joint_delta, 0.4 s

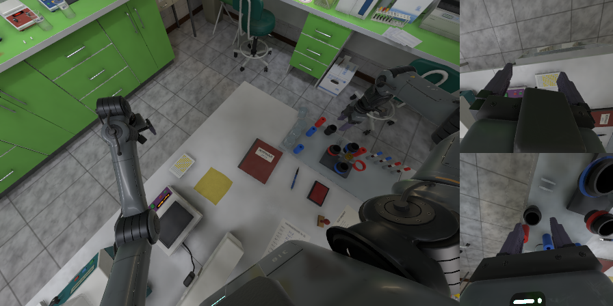R joints 31 86 -56 59 -67 9 14, 287 -751 126, 0 0 -100, -77 64 0, 54. L joints 45 -4 -15 67 0 -105 15, 663 145 228, 14 10 -98, 4 -99 -10, 94. Torso joints 467. Camera 208 -28 814, 31 -18 -93, -50 -86 0

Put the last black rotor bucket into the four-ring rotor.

R521434501411498472454500 L500500501499500500500500
